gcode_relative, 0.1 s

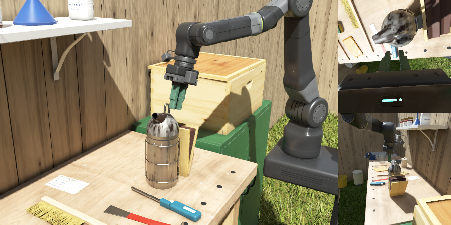R 368 486 263, 4 30 -95, -18 -94 -30, 20. Camera -159 1408 611, 48 -81 -33, -86 -52 2

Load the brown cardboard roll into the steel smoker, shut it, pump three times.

G91 G1 X-2.7 Y-18.6 Z-10.3 A-1.0 B-1.9 C1.7 S60.5
